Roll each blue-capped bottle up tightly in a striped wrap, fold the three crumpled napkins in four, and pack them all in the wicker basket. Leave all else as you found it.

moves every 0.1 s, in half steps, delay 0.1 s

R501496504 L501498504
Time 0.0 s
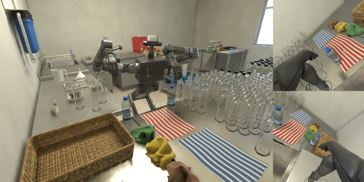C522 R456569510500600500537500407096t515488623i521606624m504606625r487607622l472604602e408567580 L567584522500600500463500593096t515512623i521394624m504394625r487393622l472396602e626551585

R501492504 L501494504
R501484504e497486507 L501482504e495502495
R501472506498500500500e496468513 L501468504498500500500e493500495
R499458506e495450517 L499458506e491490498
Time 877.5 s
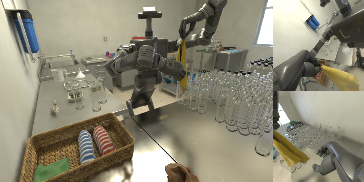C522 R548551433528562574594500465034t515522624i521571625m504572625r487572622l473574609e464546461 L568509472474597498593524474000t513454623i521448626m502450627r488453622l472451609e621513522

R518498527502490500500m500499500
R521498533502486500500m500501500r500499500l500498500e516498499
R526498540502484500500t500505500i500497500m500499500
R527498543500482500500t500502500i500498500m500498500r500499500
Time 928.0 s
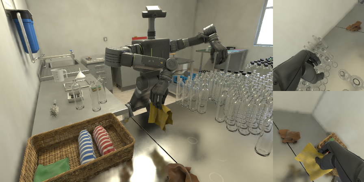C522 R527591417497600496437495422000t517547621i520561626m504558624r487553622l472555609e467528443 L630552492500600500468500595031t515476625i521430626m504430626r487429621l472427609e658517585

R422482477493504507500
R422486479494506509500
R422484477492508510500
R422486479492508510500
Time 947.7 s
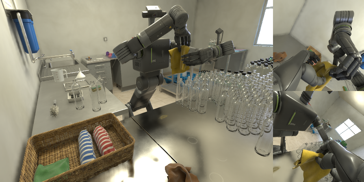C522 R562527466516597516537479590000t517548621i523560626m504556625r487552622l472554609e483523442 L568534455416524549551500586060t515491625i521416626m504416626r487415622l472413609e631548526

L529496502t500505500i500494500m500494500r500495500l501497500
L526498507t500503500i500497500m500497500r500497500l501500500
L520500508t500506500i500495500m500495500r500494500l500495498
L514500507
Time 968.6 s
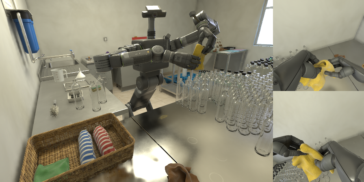C522 R582539451588527539540500408004t516540622i521557624m504560625r487557622l472559609e453536448 L588527454461589476448500585000t515453621i519440626m504443624r487447622l472445609e643501548

Rt503524489i499487494m500493497
Ri499487495r500498500
R500498502t503522489i499485494m500495498l500498500
hold
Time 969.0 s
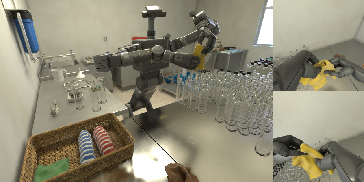C522 R582539451588527539540500408000t516543622i521557624m504557623r487555622l473557609e453536448 L588527454461589476448500585000t515453621i519440626m504443624r487447622l472445609e643501548

Ri500484494m501495499r500499500
Rt504522489r500498500l500499500
Ri500483494l500499500
Rt503523489m500494498
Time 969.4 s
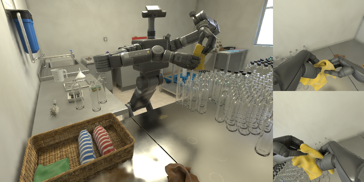C522 R582539451588527539540500408000t516543622i521557625m504556624r487553622l473555609e453536448 L588527454461589476448500585000t515453621i519440626m504443624r487447622l472445609e643501548

Ri498483493l500499500
Rr500499500l500498500
Rt503524488i498482493m500494497
Rr500499500
hold
Rm501493497r500499500 L501496504t503481491i501519493m501505498l500499500
L503492505t501495497i502510496m501500499r500495500l500495500
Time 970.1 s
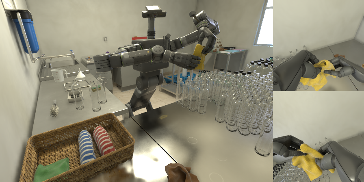C522 R582539451588527539540500408000t516544622i522556626m504555624r487551622l473553609e453536448 L588527454461589476448500585000t515453621i519440626m504443624r487447622l472445609e643501548

Rt503525488 L505486505t500508502i502503499m500497501r500493500l500494500
Ri497482492l500499500 L507480507t499520503i501493499m500490501r500488500l499488500
R498498502498500502500 L509476506t499514503i500496500m500496501r500495500l500494500
R498498500499500504500i498481492r500499500 L512476508t499514501i500491500m500494500r500492500l500492500
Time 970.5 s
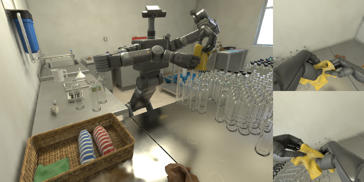C522 R582539451588527539540500408000t515544622i520557626m505555625r487551622l473552609e453536448 L589524454461589476448500585014t515466624i521438625m504436625r487437622l472435609e643501549

R496498501497500507500 L512474508t500504500i500498500m500499500r500497500l501497500
R496500499497500507500 L512474508t500506500i500493500m500494500r500493500l500493500
R494500499497500507500 L510474508t500502500i500497500m500497500r500497500l500497500
R494500499495500507500 L509476506t500505500i500495500m500495500r500495500l500495500
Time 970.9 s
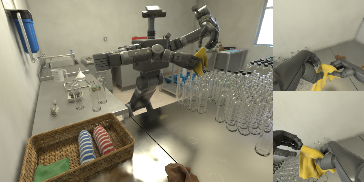C522 R581539450587532538540500408000t514544622i519557626m505555625r487550622l473552609e452535448 L591520455461589476448500585028t515475624i521431625m504432625r487431622l472429609e643500550

R494500499496500509500 L507478507
R494498501497500507500 L505482505t500504500i500497500m500497500r500497500l500497500
R494498499497502507500 L506488507
R494500499496502509500 L510494510502502498500
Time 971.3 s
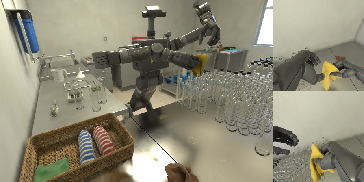C522 R580540449585537537540500408000t514544623i519557626m505555625r487550622l473552609e451532449 L593516456461589476448500585036t515479624i521427625m504428625r487427622l472425609e643498551

R491502496495504513500 L518498517503502495500t501500500
R488504492491506518500 L527500521504502491500e506494517
R484506491490508522500 L532502526506502489500t500499500i500501500r500501500e506492521
R482508489489510527500 L535504530507504486500
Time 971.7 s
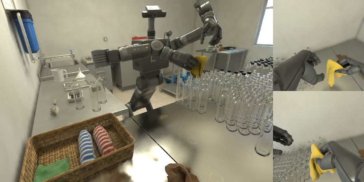C522 R577541447582547533537500407000t514544623i519557626m505556625r487550622l473552609e451530449 L597516458464591478449500586037t515479624i521427625m504427625r487426622l472425609e644498553

R479510488490510531500 L537506531507506486500m500501500l500501500
R479510488490510531500 L539508531507506486500
R479512486490512531500 L539510533507504486500
R479514486490512531500 L537512533507504486500
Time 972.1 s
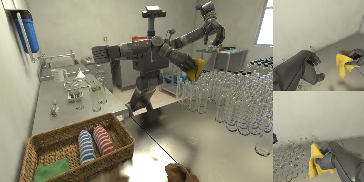C522 R573545444573564523530500405000t514544623i519557626m505556625r487550622l473552609e452526449 L604518464472595484452500588036t515479624i521428625m504428625r487427622l472425609e646498557

R476514484492512530500e516476497 L536512536508504488500t500499500i500501500r500501500
R476516484492512530500e516474497 L533514534508506488500
R474518485492514530500 L533516534506506489500t500498500m500501500l500501500
R472520483494514532500m500492497 L533518534506506489500t500499500
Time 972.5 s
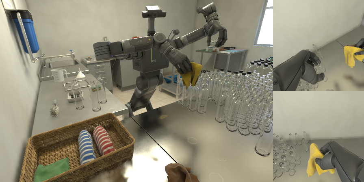C522 R567549439560579513522500402000t514544623i519557626m505556625r487550622l473552609e455521448 L612521471480597490455500589035t515478624i521429625m504428625r487428622l472425609e648500562

R472520483496516529500 L531520534506506489500
R472522483498518529500 L529522535506506489500e510506531
R472524483497520527500t505525487 L529526535504506489500
R472522483499522527500i500480492 L527526533504504491500
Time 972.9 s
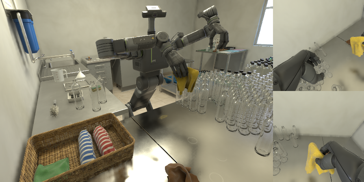C522 R561554435543590505510501401000t514544623i519557626m504555625r487550622l473552609e459518447 L618526477487599494458500591033t515477624i521429625m504429625r487428622l472426609e651502568

R474524485499524525500 L525528532504504491500
R474524485500524522500 L522528530504506491500
R474526485500526522500l500499500 L522530530502506491500i500501500r500501500l500501500
R472526483502526522500e532488496 L520530531503506493500
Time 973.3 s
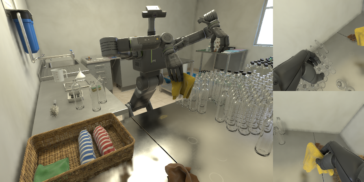C522 R555559431528596500494501400000t512544622i516557626m504556625r487550622l473552609e464517446 L624532483493600497462500592033t515477624i521429625m504429625r487428622l472426609e654505574

R474524485502526520500 L518532529503506493500
R474524485502528518500 L518532527503506493500
R475524487504528518500 L515532525503506495500t500498500
R475524487503526516500 L513530524501504496500t500493499i500502500m500502500
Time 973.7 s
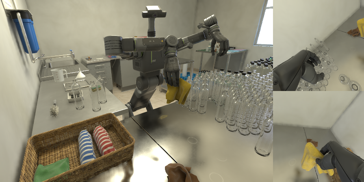C522 R550565428515599497475501403000t512544622i517557626m504556625r487550622l473551609e470515445 L628539489498600499466500594033t515477624i521430625m504429625r487429622l472427609e656509580

R479520488503522514500 L510524520502504498500t500499500i500501500m500501500
R484514493502516510500 L507518517
R489508496502510508500 L502512512500502498500i500499500
Lt500502500
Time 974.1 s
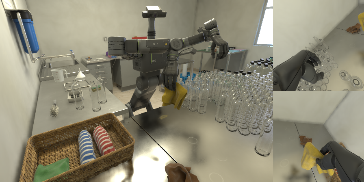C522 R546569425506600498462500408000t512544622i517557626m504556625r487550622l473551609e474516444 L631544492499600500468500595029t515475624i521431625m504430625r487429622l472427609e657513585

hold
hold
hold
hold
hold
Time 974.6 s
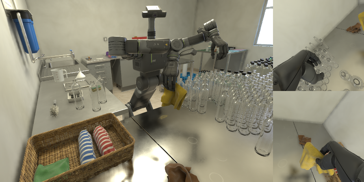C522 R545570425505600498461500408000t512544622i517557626m504556625r487550622l473551609e475516444 L631544492500600500468500595031t515476624i521430625m504430625r487429622l472427609e657513585

R498498500
L498498500
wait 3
R487502498500502502500
R476506493501504506500
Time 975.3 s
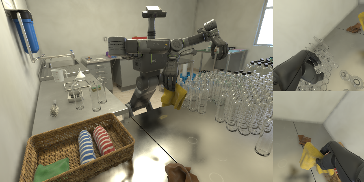C522 R545570425505600498461500408000t512544622i517557626m504556625r487550622l473551609e475516444 L630544492500600500468500595031t515476624i521430625m504430625r487429622l472427609e657513585

R464512485504506509500
R455514479505508513500
R446518474506508517500e484500503
R442520473504508520500
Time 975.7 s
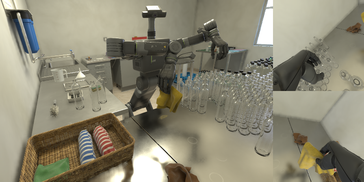C522 R538573421497600501457499410000t512544622i517557626m504556625r487550622l473551609e472517444 L630544492500600500468500595031t515476624i521430625m504430625r487429622l472427609e657513585

R440520473504508520500
R437522472506510519500e485494505
R437522472506510519500e485490505
R437520472506510519500e489494504
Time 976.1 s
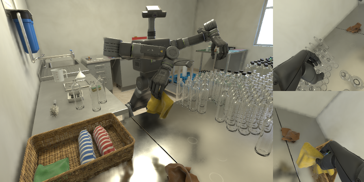C522 R525577416484599505452497413000t512544622i517557626m504556625r487550622l473551609e468517445 L630545492500600500468500595031t515476624i521430625m504430625r487429622l472427609e657513585

R439522471504510520500
R439522471504510520500
R444518475504508518500 L498496502
R449518478505506515500
